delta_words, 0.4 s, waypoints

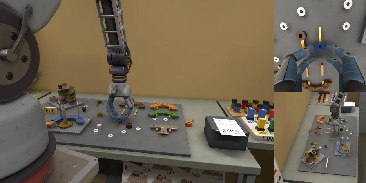R -73 348 746, -1 100 -1, -99 0 17, 31, tips 18 -24 147, 18 23 147, -18 23 146, -18 -23 146. Base. Camera 388, 0 31 95, 100 -1 0

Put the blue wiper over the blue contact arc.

R down 11 tipaway 0 close 3t500502500i500498500m500499500r500500501 B500500500
